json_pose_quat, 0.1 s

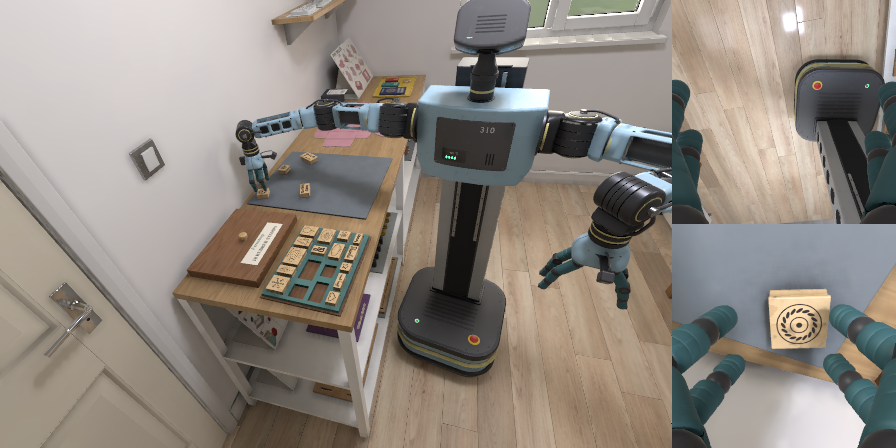R 171 -766 66, 1 0 -100, 87 49 1, 56, tips 19 -36 131, 19 36 131, -19 36 131, -19 -36 131. L 431 285 181, 0 0 -100, 0 -100 0, 112, tips 19 66 131, 19 -66 131, -19 -66 131, -19 66 131. Base. Camera 1023 110 777, -65 -42 -64, -45 88 -12
{"right": {"position": [0.171, -0.766, 0.066], "rotation": [0.002, 0.503, 0.864, 0.002], "gripper": 0.056, "thumb": [0.019, -0.036, 0.131], "index": [0.019, 0.036, 0.131], "middle": [-0.019, 0.036, 0.131], "ring": [-0.019, -0.036, 0.131]}, "left": {"position": [0.431, 0.285, 0.181], "rotation": [0.000, -1.000, 0.000, 0.001], "gripper": 0.112, "thumb": [0.019, 0.066, 0.131], "index": [0.019, -0.066, 0.131], "middle": [-0.019, -0.066, 0.131], "ring": [-0.019, 0.066, 0.131]}, "base": [0.000, 0.000, 0.000]}

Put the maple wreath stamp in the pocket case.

{"right": {"position": [0.173, -0.765, 0.064], "middle": [-0.019, 0.035, 0.131]}, "left": {"position": [0.431, 0.286, 0.181], "rotation": [-0.001, -1.000, 0.000, 0.001]}}
